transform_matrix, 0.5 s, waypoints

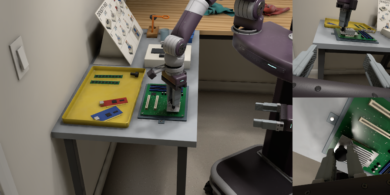R 525 -31 874, 0 0 -100, 7 -100 0, 24. L 315 194 874, 70 -71 -7, -71 -70 -2, 94. Base. Camera 1089 894 1609, -36 -75 -55, -89 46 -3
right matrix: 0.998 0.067 0.004 0.525 0.067 -0.998 0.001 -0.031 0.004 0.000 -1.000 0.874; gripper: 0.024
left matrix: 0.032 -0.714 0.700 0.315 -0.066 -0.700 -0.711 0.194 0.997 -0.024 -0.069 0.874; gripper: 0.094
base: 0.000 0.000 0.000

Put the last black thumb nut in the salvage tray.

right matrix: 0.998 0.068 0.003 0.526 0.068 -0.998 -0.001 -0.032 0.003 0.001 -1.000 0.883; gripper: 0.000
left matrix: 0.031 -0.714 0.700 0.315 -0.067 -0.700 -0.711 0.194 0.997 -0.025 -0.070 0.874
